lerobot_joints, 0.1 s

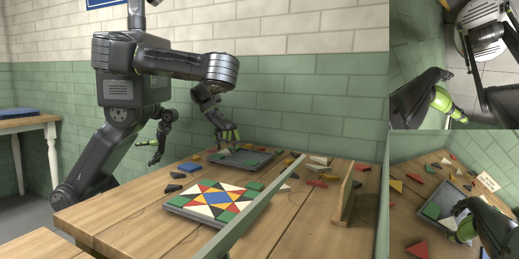R joints 83 -2 -110 114 51 -104 138, 338 46 858, 0 0 -100, 94 -34 0, 42, tips 15 18 124, 24 75 125, 7 76 125, -10 41 66, -22 39 59. L joints -60 3 -2 141 0 -108 26, -63 194 755, -86 -22 -46, -39 -32 87, 96, tips 15 12 123, 21 -106 124, 4 -106 125, -13 -107 122, -28 -104 102. Torso joints 421. Base. Camera 478 -936 1135, -25 95 -21, 97 26 0
{"right_j1.pos": 82.5, "right_j2.pos": -1.6, "right_j3.pos": -109.6, "right_j4.pos": 113.6, "right_j5.pos": 50.6, "right_j6.pos": -103.6, "right_j7.pos": 138.3, "right_grip.pos": 44, "right_thumb_x.pos": 15.2, "right_thumb_y.pos": 18.3, "right_thumb_z.pos": 124.4, "right_index_x.pos": 23.9, "right_index_y.pos": 75.1, "right_index_z.pos": 125.2, "right_middle_x.pos": 6.7, "right_middle_y.pos": 75.6, "right_middle_z.pos": 125.4, "right_ring_x.pos": -10.0, "right_ring_y.pos": 40.6, "right_ring_z.pos": 65.8, "right_little_x.pos": -21.7, "right_little_y.pos": 39.4, "right_little_z.pos": 59.3, "left_j1.pos": -60.3, "left_j2.pos": 2.8, "left_j3.pos": -2.2, "left_j4.pos": 141.2, "left_j5.pos": 0.0, "left_j6.pos": -107.9, "left_j7.pos": 26.0, "left_grip.pos": 100, "left_thumb_x.pos": 15.0, "left_thumb_y.pos": 12.0, "left_thumb_z.pos": 123.1, "left_index_x.pos": 21.1, "left_index_y.pos": -105.7, "left_index_z.pos": 124.2, "left_middle_x.pos": 4.0, "left_middle_y.pos": -106.2, "left_middle_z.pos": 125.3, "left_ring_x.pos": -12.5, "left_ring_y.pos": -106.9, "left_ring_z.pos": 121.5, "left_little_x.pos": -28.1, "left_little_y.pos": -104.4, "left_little_z.pos": 102.2, "t1.pos": 421.2, "forward.pos": 0.0, "left.pos": 0.0, "turn_left.pos": 0.0}

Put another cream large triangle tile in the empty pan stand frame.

{"right_j1.pos": 83.3, "right_j2.pos": -1.0, "right_j3.pos": -108.5, "right_j4.pos": 114.6, "right_j5.pos": 51.4, "right_j6.pos": -104.3, "right_j7.pos": 137.9, "right_grip.pos": 47, "right_thumb_x.pos": 15.2, "right_thumb_y.pos": 16.3, "right_thumb_z.pos": 124.4, "right_index_x.pos": 23.9, "right_index_y.pos": 77.1, "right_index_z.pos": 125.2, "right_middle_x.pos": 6.6, "right_middle_y.pos": 76.6, "right_middle_z.pos": 125.3, "right_ring_x.pos": -10.0, "right_ring_y.pos": 40.9, "right_ring_z.pos": 65.8, "right_little_x.pos": -21.7, "right_little_y.pos": 39.6, "right_little_z.pos": 59.0, "left_j1.pos": -60.3, "left_j2.pos": 2.8, "left_j3.pos": -2.2, "left_j4.pos": 141.2, "left_j5.pos": 0.0, "left_j6.pos": -107.9, "left_j7.pos": 26.0, "left_grip.pos": 100, "left_thumb_x.pos": 15.0, "left_thumb_y.pos": 11.9, "left_thumb_z.pos": 123.1, "left_index_x.pos": 21.1, "left_index_y.pos": -105.6, "left_index_z.pos": 124.2, "left_middle_x.pos": 4.0, "left_middle_y.pos": -106.2, "left_middle_z.pos": 125.3, "left_ring_x.pos": -12.6, "left_ring_y.pos": -106.9, "left_ring_z.pos": 121.5, "left_little_x.pos": -28.1, "left_little_y.pos": -104.4, "left_little_z.pos": 102.2, "t1.pos": 421.2, "forward.pos": -0.1, "left.pos": 0.0, "turn_left.pos": 0.0}
